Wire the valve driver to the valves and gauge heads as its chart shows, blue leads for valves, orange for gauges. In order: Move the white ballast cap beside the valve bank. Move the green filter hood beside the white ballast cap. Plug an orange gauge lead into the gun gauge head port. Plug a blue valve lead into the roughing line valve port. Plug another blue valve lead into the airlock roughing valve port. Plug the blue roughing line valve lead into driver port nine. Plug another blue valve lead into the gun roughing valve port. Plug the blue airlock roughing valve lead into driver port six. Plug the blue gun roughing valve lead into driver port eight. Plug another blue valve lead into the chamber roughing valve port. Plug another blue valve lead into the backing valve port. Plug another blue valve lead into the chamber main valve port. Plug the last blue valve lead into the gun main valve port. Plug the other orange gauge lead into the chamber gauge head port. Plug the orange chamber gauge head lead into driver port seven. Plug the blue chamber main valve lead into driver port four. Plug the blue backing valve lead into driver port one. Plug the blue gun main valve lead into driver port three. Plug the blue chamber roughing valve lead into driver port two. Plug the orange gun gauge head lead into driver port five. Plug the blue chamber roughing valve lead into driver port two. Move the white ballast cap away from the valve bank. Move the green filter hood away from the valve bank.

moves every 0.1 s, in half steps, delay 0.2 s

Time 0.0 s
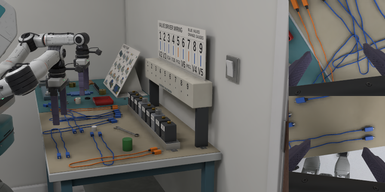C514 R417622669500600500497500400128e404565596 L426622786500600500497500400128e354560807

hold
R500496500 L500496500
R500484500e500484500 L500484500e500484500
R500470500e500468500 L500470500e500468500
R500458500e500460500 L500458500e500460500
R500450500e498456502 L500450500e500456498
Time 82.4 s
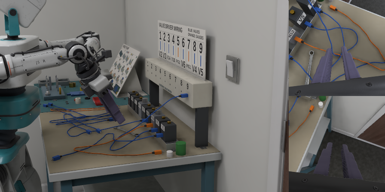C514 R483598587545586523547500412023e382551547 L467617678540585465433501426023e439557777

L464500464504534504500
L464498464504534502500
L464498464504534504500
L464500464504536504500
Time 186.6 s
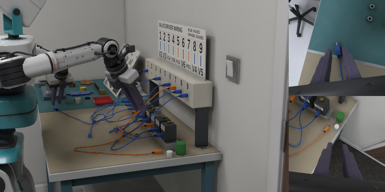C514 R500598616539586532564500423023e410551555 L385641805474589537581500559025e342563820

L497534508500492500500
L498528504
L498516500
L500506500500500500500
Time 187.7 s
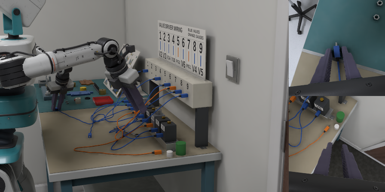C514 R500598616539586532564500423023e410551555 L384649806471589535577500563025e343564820

hold
hold
hold
L508490503500508500500
L519476509500516500500
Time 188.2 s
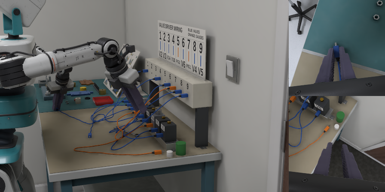C514 R500598616539586532564500423023e410551555 L384649806471589535578500563013e343564820

L529462514500524500500
L537454518500532500500
L541454515500534500500
L543458509502534500500
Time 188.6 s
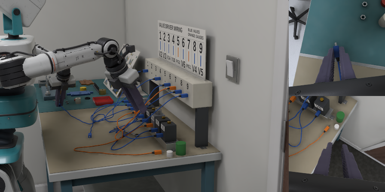C514 R500598616539586532564500423023e410551555 L391640809480589540589500545013e342563820

L542462503502536500500
L542466499500536500500
L542470495500534500500
L542470493500534500500
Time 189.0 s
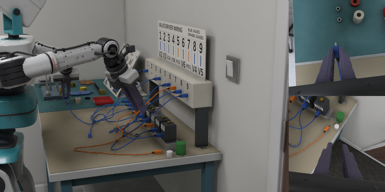C514 R500598616539586532564500423023e410551555 L400633810490589544597500522013e344563820

L544470493500534500500
L542470491500534500500
L542470491500534500500
L544470491500534498500
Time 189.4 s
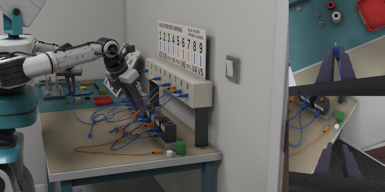C514 R500598616539586532564500423023e410551555 L409626808501589545600500496013e347563821

L544472491500534500500
L542472491500534500500
L542470491500534500500
L542470491500534498500
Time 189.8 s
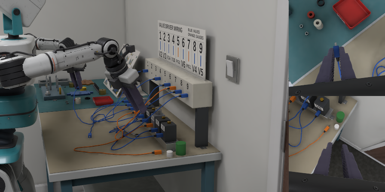C514 R500599616539586532564500423023e410551555 L420618805515589543594500466013e349563821

L543470489500534498500
L545470487500534500500
L557470480500534500500
L570470469500532500500
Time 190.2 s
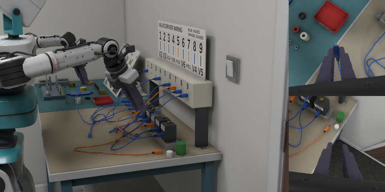C514 R500598616539586532564500423023e410551555 L430611802526589537582500443013e352563821

Re500502500 L582472461500530500500e576494499
L589476454500528498500
L593476450500524498500
L593476450500524498500
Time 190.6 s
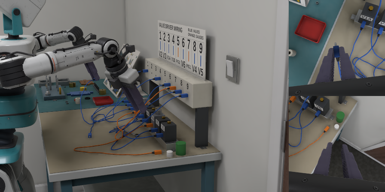C514 R500598616539586532564500423023e410551555 L446606794533589531568500427013e368562821

L593476450500524498500
L591476450500524498500
L591476448500526498500
L591476448500526498500
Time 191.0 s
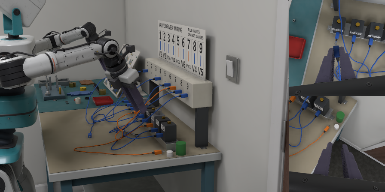C514 R500598616539586532564500423023e410551555 L466601783538590524554500416013e388561815

L591476450500524498500e569484459
L593478452500524498500e563482458
L596486462500522498500
L597496476500518498500
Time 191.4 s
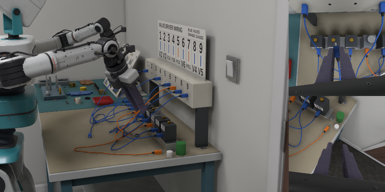C514 R500598616539586532564500423023e410551555 L487596771541590516536500407013e404558806

L588512494500510498500
L573522509502504496500
L547520513
L527512510500500498500
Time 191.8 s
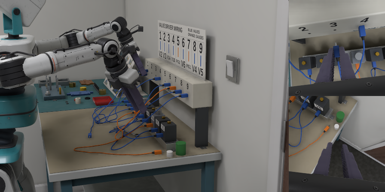C514 R500599616539586532564500423023e410551555 L506598768543590512528500404013e415558795

L512506505
hold
hold
hold
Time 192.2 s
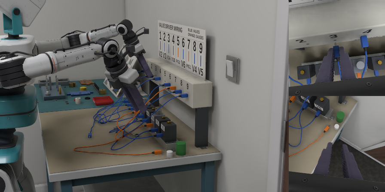C514 R500598616539586532564500423023e410551555 L510599769543589512528500404013e416559794

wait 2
L500500502
L504500504
L508500503
L510500501
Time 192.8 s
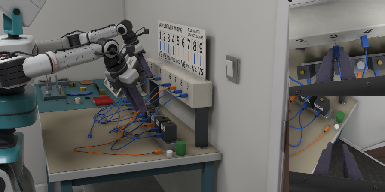C514 R500598616539586532564500423023e410551555 L510599770543589512528500404013e416559794

L510500501
L510500503
L513500507
L514500507
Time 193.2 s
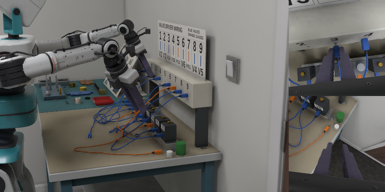C514 R500598616539586532564500423023e410551555 L511599770543589512528500404013e417559792

L516502507
L521502509
L523502511
hold
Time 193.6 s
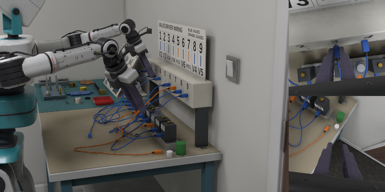C514 R499598616539586532564500423023e410551555 L512599770542590512528500404013e419559791

hold
hold
hold
L506502504
L498502502502500496510
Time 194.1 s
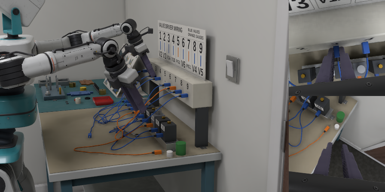C514 R499598616539586532564500423023e410551555 L513599770542590512527500404013e419559790

hold
hold
L498502500
hold
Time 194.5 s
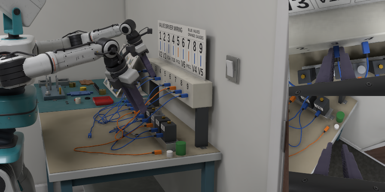C514 R500598616539586532564500423023e410551555 L513599770543589512527500404013e418559792

hold
L496496498
L480488493e489488513
L459480487500502500500
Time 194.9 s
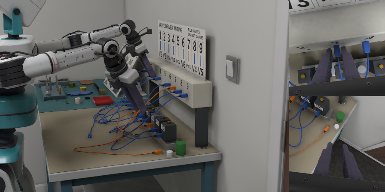C514 R500599616539586532564500423023e410551555 L512599770543589512527500404023e418559792

L440478472500510498500
L433484458500522498500
L443496454502530498500
L457506455500532496500
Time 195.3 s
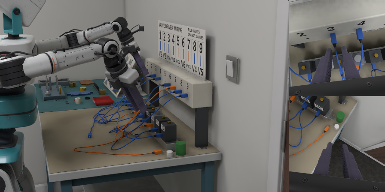C514 R500598616539586532564500423023e410551555 L501595764546589509519500402023e411558799

L465510454500534496500
L465512454500536498500
L465510454500536498500
L463510454498534496500
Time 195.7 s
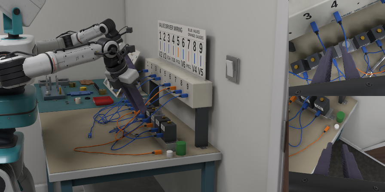C514 R500598616539586532564500423023e410551555 L492597754549587497493501400023e405561804

L463510456498534496500
L463512456498534498500e479506515
L463510454498534496500
L463508454498534496500
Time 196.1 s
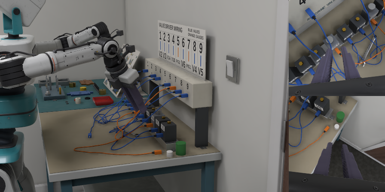C514 R500599616539586532564500423023e410551555 L482599743549585481464500407023e401564808

L461510454498536498500
L461512454498536498500
L461510454496534496500
L461510456496534496500
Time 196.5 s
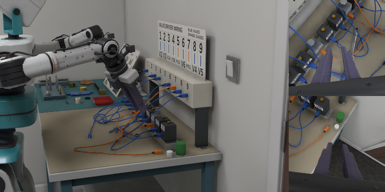C514 R500598616539586532564500423023e410551555 L474601734545584469443500418023e397566810

L461510456496534496500
L461510454496534498500
L461510454496534498500
L459510455496534498500
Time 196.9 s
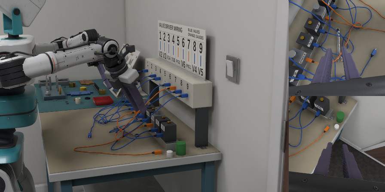C514 R500598616539586532564500423023e410551555 L465603724537581456423500436023e395569811

L459510457496534498500
L457510457496536498500e506506496
L457510457496536498500
L457510457496534498500
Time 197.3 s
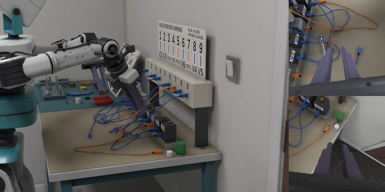C514 R500599616539586532564500423023e410551555 L455606713523579444407500462023e396572810

L457510457496534498500
L459516459496532500500
L465542462496528500500
L474572468496522500500
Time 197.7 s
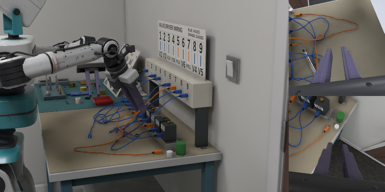C514 R500598616539586532564500423023e410551555 L445610704509577437401500487023e399575808

L487592479498512500500
L495598486
L499592490e492534495
L502576494
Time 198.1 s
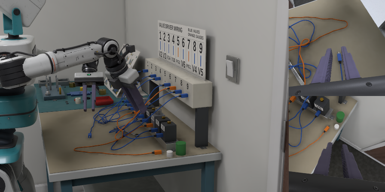C514 R500598616539586532564500423023e410551555 L442630699503576436400500495023e399585805

L500552498
L500530498
L502514498
L500504500
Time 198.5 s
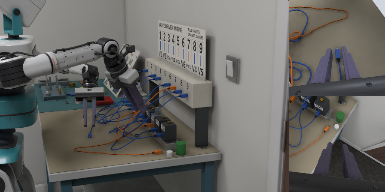C514 R500598616539586532564500423023e410551555 L443640699503576436400500495023e398590804

hold
hold
L500518494
L501536488
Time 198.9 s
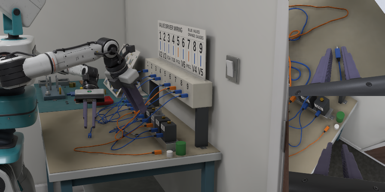C514 R500598616539586532564500423023e410551555 L442640699504577436400500494023e398590804

L501536490
L500526496
L500516498
hold
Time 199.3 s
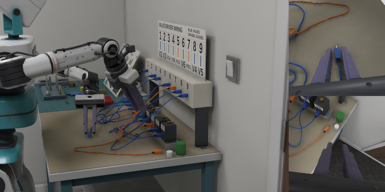C514 R500598616539586532564500423023e410551555 L442648697504577436400500494023e398594802

L500502500
L500502500500500500477
hold
hold
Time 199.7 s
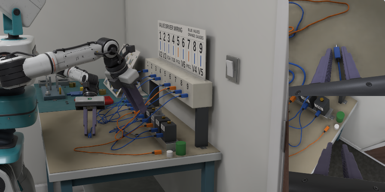C514 R500598616539586532564500423023e410551555 L443649697504577436400500494023e398594802

hold
hold
hold
hold
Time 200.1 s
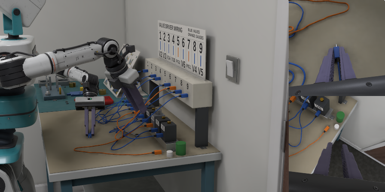C514 R500598616539586532564500423023e410551555 L443649697504577436400500494013e398594802

hold
L502482500500494500500
L502464500500484500500
L504448502500474500500
L506436502500470500500
L506432502500468500500
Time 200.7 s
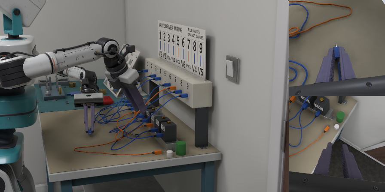C514 R500598616539586532564500423023e410551555 L443639697513577437402500480013e397592804

L508430501498466500500
L506430504498466502500
L506432504500466500500e518470499
L508434505500466500500
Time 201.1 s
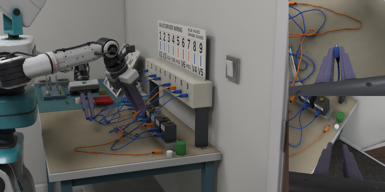C514 R500598616539586532564500423023e410551555 L445626697527576441409500458013e398586806

L511438513498466500500
L520450531498468500500
L531462550500468500500
L541474567500466500500
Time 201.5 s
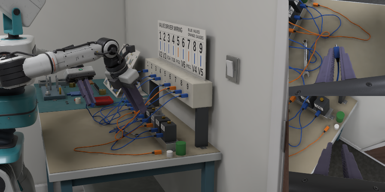C514 R500599616539586532564500423023e410551555 L448612701542576450423500436013e401580805

L547480581500466500500
L550484587500466500500
L552484587500466500500
L550484585500466500500
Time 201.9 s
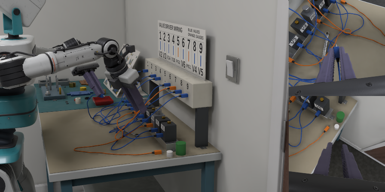C514 R500598616539586532564500423023e410551555 L458607718553576462442499418013e394576811

L548484585500466498500
L548484587502466498500
L548484587502466500500e490484507
L548484587500464500500e494484504
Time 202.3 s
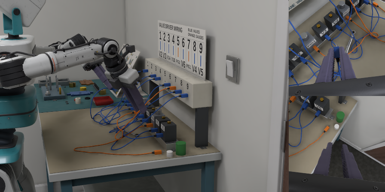C514 R500598616539586532564500423023e410551555 L469604737562575477465499406013e389574814

L548484585500466498500
L546484587502466498500
L546484587502466500500
L546484585500466500500
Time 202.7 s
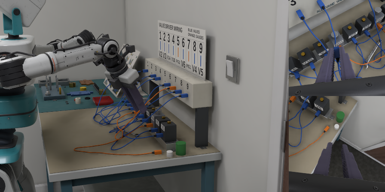C514 R500598616539586532564500423023e410551555 L480600757566575494492500400013e388572814

L546484585500466498500
L550486585502468498500
L557492580502470498500
L562502562502480498500
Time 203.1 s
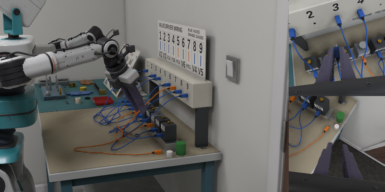C514 R500598616539586532564500423023e410551555 L491597776565575511517499401013e392571813

L561510540502490500500e529498484
L543510521
L527506508500498498500
L512504501
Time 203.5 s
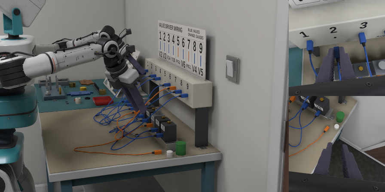C514 R500599616539586532564500423023e410551555 L503598786563575518527500404013e399570809

hold
hold
L500500500
hold
L504502502500500504500
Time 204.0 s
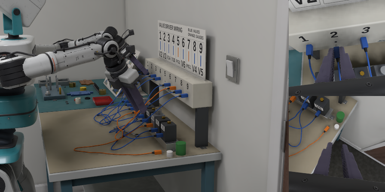C514 R500598616539586532564500423023e410551555 L505598786564575518528500404013e399571808

L508502501500502506500
L510500501
L510498503
L510498503
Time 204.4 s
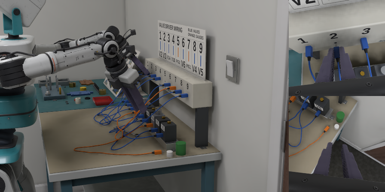C514 R500599616539586532564500423023e410551555 L507599786562577518527501404013e401570807

L510500505
L514502505
L516502505
L518502507
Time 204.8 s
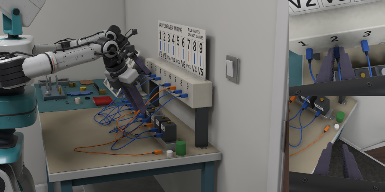C514 R499598616539586532564500423023e410551555 L508598787561577518527501404013e402570806

L520502507
L518502507
L514502505
hold
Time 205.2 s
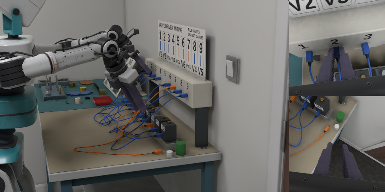C514 R499598616539586532564500423023e410551555 L509598787561577518527501404013e404570805

hold
R509516513502506498500 L506502502
R514532527504514496500 L498502500500500496510
R517546541505522492500
R519554549507528487500 L496500498
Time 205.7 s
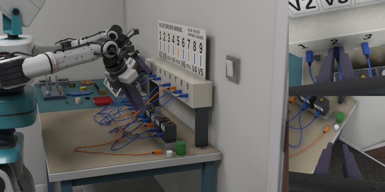C514 R500601617541586532561500421023e411552556 L509598787561577518527501404013e403570806

R520558553509528485500 L480492493
R520558553509528485500 L459482489
R517556551507530486500 L433464484498498504500
R518558553505528486500 L419456485496496506500
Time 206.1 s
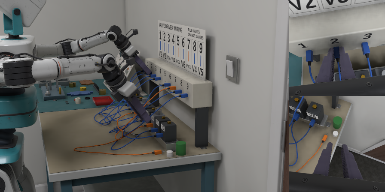C514 R505613628554580526544499410023e417552558 L507598786562577518527500404014e400570808

R522566553505526486500 L417460491495496508500
R523572549505522488500 L416460496493494513500
R520568537503514492500 L414456498491492515500e473468514
R516562525502508496500 L414456498491492515527
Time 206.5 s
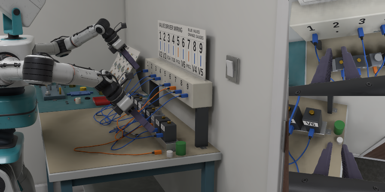C514 R510627640566573516524499403023e431554569 L489589784558579517530499405023e393566812

R511544515 L414456498491492515500
R507528508 L414458498491492515500
L424462499491494513500e471468510
L436468498491494511500e465460510
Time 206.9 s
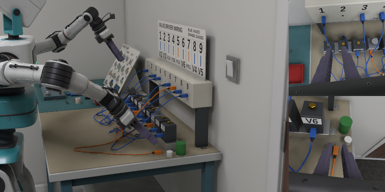C514 R513639645569571513519500402023e438559575 L470579784549586515536496407028e387560815

R500500500 L454478499495494508500e476470506
L474488500496498506500e488486503
L490496501e496494500
hold
